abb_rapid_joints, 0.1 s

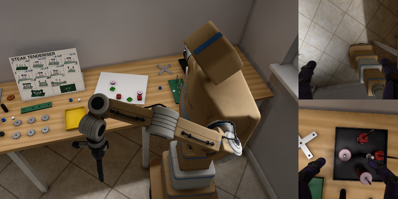R joints -7 14 103 108 37 -109 34, -89 -669 143, 5 -32 -95, -98 -19 1, 85, tips 0 -54 146, 0 47 146. L joints 130 1 -147 48 -83 65 -151, 482 256 437, 0 0 -100, 0 -100 0, 126, tips 0 75 146, 0 -74 147. Torso joints 607. Base. Camera 347 701 1336, -6 -63 -77, -100 8 1
T_ROB_R: MoveAbsJ [-7.2,13.6,102.8,108.3,36.5,-108.7,34.2], vmax, fine, tool0;
T_ROB_R: g_MoveTo 84.8;
T_ROB_R: Set_thumb [0.0,-54.3,146.2];
T_ROB_R: Set_index [0.0,47.2,146.1];
T_ROB_L: MoveAbsJ [129.8,0.8,-147.3,47.9,-83.3,64.7,-150.9], vmax, fine, tool0;
T_ROB_L: g_MoveTo 126.1;
T_ROB_L: Set_thumb [0.0,74.5,146.0];
T_ROB_L: Set_index [0.0,-74.1,146.5];
Set_torso [607.2];
Set_base [0.0,0.0,0.0];

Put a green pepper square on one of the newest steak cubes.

T_ROB_R: MoveAbsJ [-7.1,8.5,92.6,114.2,36.8,-108.7,43.8], vmax, fine, tool0;
T_ROB_R: g_MoveTo 65.8;
T_ROB_R: Set_thumb [0.0,-46.3,146.2];
T_ROB_R: Set_index [0.0,34.2,134.1];
T_ROB_L: MoveAbsJ [129.9,0.8,-147.2,47.9,-83.4,64.7,-150.9], vmax, fine, tool0;
